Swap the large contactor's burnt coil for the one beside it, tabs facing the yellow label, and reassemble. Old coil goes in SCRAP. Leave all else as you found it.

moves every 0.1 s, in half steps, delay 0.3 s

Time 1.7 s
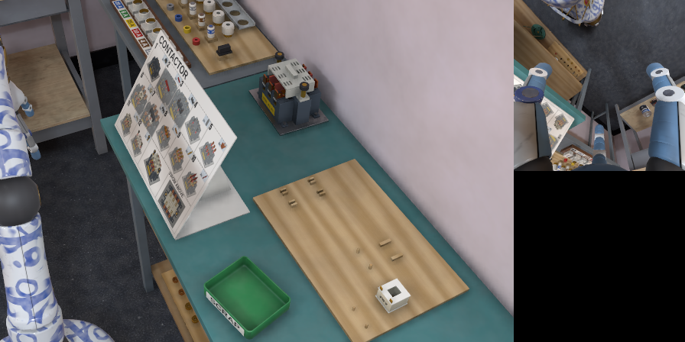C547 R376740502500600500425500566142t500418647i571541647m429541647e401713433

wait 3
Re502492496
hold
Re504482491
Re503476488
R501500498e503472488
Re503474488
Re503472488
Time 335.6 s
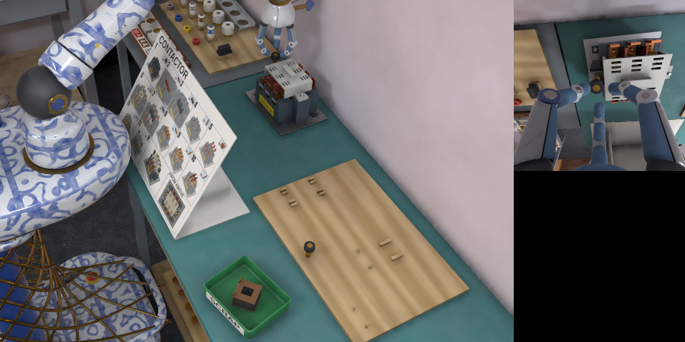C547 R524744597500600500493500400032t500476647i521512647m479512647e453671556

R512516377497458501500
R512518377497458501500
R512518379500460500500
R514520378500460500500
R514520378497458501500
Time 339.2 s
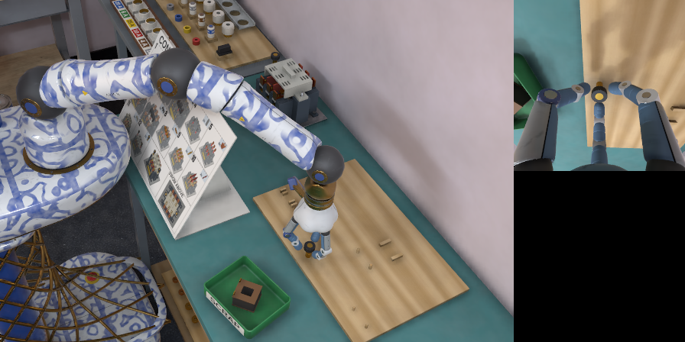C547 R541772458500600500600500501031t500477647i521512647m480511647e471679484

Rt500505500i496497500m505497500
Rt500501499i498499499m503499498
Rt500506497i492496496m508495495
Rt500511494i486493492m514491491
Rt500513493i483491490m517490490
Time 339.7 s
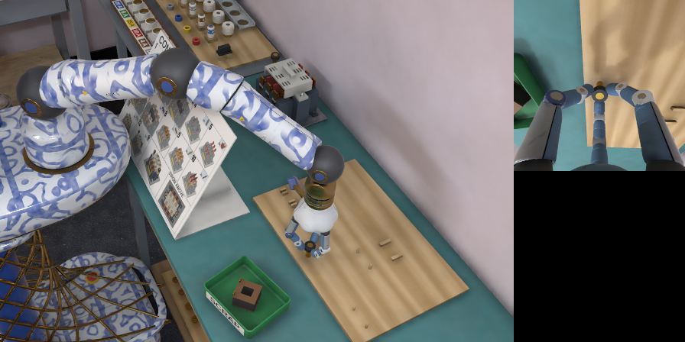C547 R541772458500600500600500501022t500481647i517510647m484509648e471679484

Rt500513494i484491491
R500498500
R500488500t500512495
R498476504500498500500
R499462517500486500500
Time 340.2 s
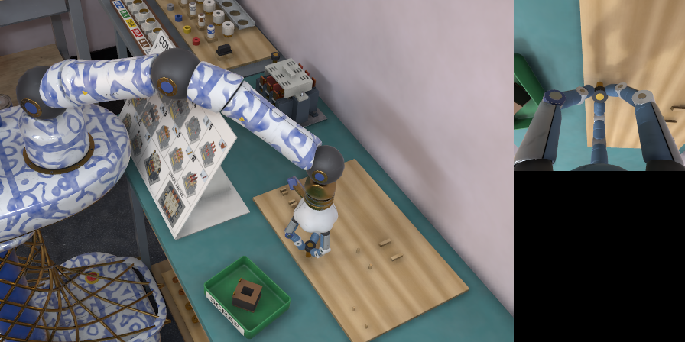C547 R542772458500600500600500501019t500483646i516509646m485508646e471679484

R501454535500472500500
R501456565500448500500
R501462591502426501500
R500468608501412503500
R499472617499406502500
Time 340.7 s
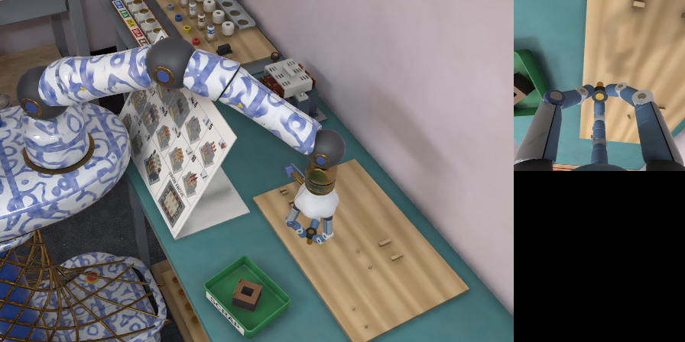C547 R542762465500600500597500523019t500483646i516509646m485508646e468672488

R500474619500404500500
R500474619502404501500
R502474620501404503500
R502474620501402503500
R502474620502402501500
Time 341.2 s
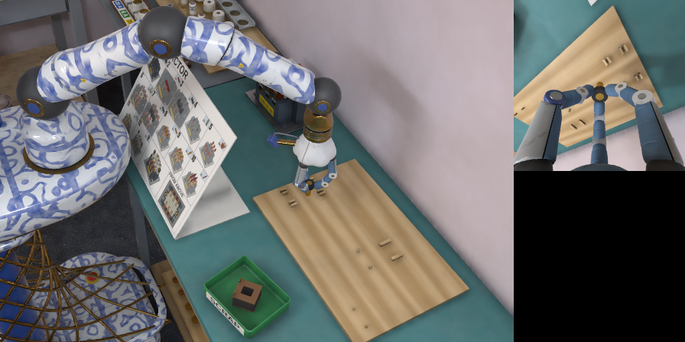C547 R541755496500600500547500588019t500483646i516509646m485508646e465664497

R500474619502404501500
R500476619500404500500
R500476619500402500500
R500474619500402500500
R500474619500404500500
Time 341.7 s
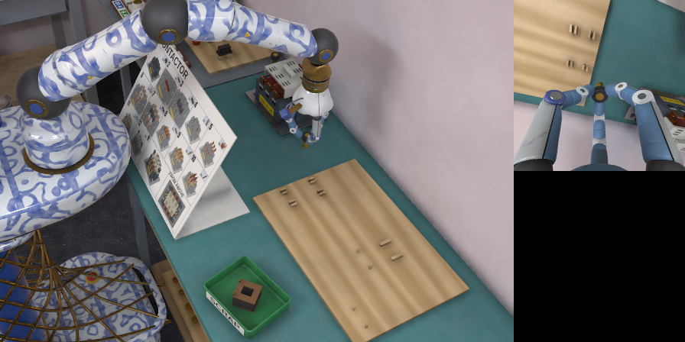C547 R541748528500600500460500591019t500483646i516509646m485508646e466664507

R500476619502404501500
R502480616502408501500
R502494598500420500500
R500510578500436500500
R500524548500460500500
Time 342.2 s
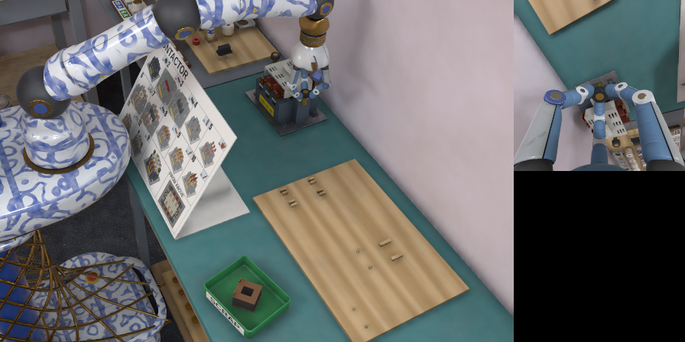C547 R541741559500600500403500526019t500483646i516509646m485508646e470672521

R500530520500482500500
R500520506
hold
hold
hold
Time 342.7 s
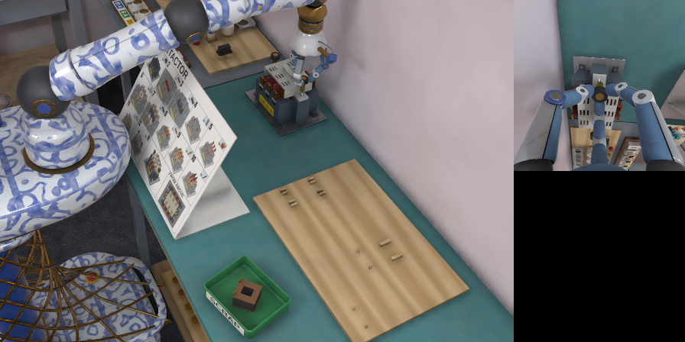C547 R541746571500600500400499493019t500483646i516509646m485508646e472679529

hold
R503502499
R503504499501500498500
R502504501
R500504500t500512494i484492492m516490491
R500506500
